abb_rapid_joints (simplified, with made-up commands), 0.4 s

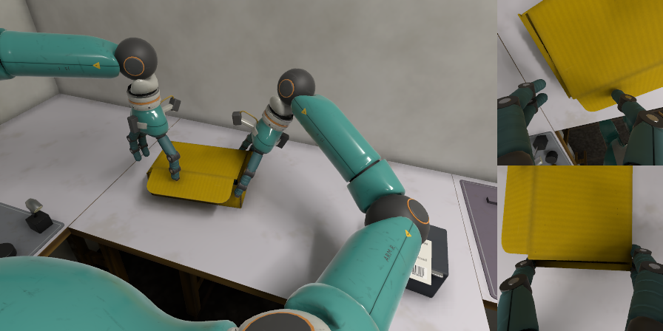R joints 95 52 -35 89 -87 97 -131, 564 -96 64, -5 42 -91, 99 11 0, 126, tips 0 -72 146, 12 77 145, -12 78 144. L joints 138 58 -89 101 -70 85 -47, 505 85 95, 1 0 -100, -45 -89 0, 98, tips 0 57 146, 12 -58 147, -12 -58 146. Torso joints 321. Base. Camera -5 -217 537, 77 15 -62, 20 -98 2
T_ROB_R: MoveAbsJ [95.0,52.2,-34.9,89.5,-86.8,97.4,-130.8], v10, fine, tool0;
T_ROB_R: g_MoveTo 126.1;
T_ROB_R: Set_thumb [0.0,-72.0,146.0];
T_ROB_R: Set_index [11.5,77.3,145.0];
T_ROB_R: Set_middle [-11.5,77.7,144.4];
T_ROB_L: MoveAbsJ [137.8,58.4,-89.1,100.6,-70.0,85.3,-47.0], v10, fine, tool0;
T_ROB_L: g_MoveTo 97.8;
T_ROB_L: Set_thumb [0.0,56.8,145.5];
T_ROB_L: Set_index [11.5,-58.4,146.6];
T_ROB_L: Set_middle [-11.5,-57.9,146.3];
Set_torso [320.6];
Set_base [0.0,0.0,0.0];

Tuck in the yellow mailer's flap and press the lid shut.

T_ROB_R: MoveAbsJ [94.6,52.3,-34.9,89.8,-86.9,97.2,-131.3], v10, fine, tool0;
T_ROB_R: g_MoveTo 117.5;
T_ROB_R: Set_thumb [0.0,-44.1,152.2];
T_ROB_R: Set_index [11.5,48.1,152.6];
T_ROB_R: Set_middle [-11.5,51.9,152.3];
T_ROB_L: MoveAbsJ [136.0,59.9,-89.6,106.1,-71.7,82.9,-50.6], v80, fine, tool0;
T_ROB_L: g_MoveTo 99.8;
T_ROB_L: Set_thumb [0.0,58.4,145.1];
T_ROB_L: Set_index [11.5,-58.5,146.5];
T_ROB_L: Set_middle [-11.5,-57.9,146.1];
Set_base [-0.2,0.1,0.0];
